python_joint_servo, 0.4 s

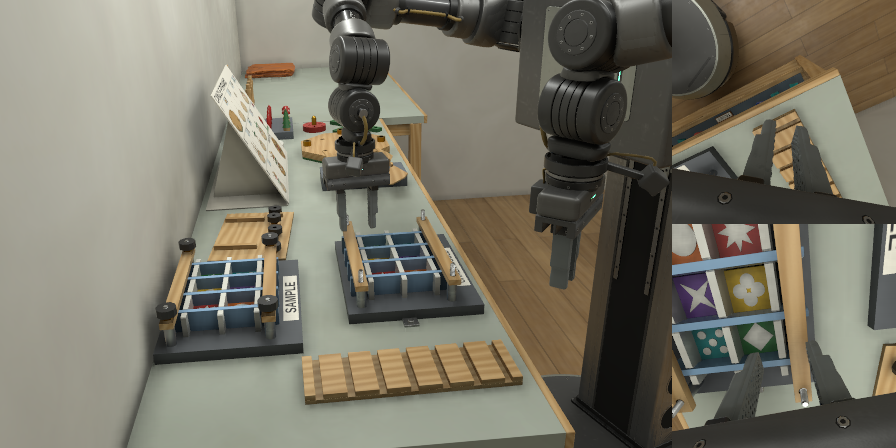R joints 102 15 -114 99 -68 9 -82, 515 -121 850, -1 0 -100, 97 -24 -1, 42. L joints 119 45 -120 125 -71 11 106, 440 310 922, 0 0 -100, 86 50 0, 17. Torso joints 664. Base. Camera 982 857 1304, -37 -85 -39, -91 41 -4
right.servo_j([1.788, 0.256, -1.990, 1.732, -1.181, 0.157, -1.438])
right.gripper.move(0.042)
left.servo_j([2.071, 0.789, -2.096, 2.177, -1.245, 0.192, 1.854])
left.gripper.move(0.017)
torso.move(0.664)
base.move(0.000, 0.000, 0.000)

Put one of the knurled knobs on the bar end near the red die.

right.servo_j([1.802, 0.317, -2.130, 1.416, -1.121, 0.289, -1.881])
left.servo_j([2.072, 0.790, -2.095, 2.176, -1.245, 0.193, 1.853])
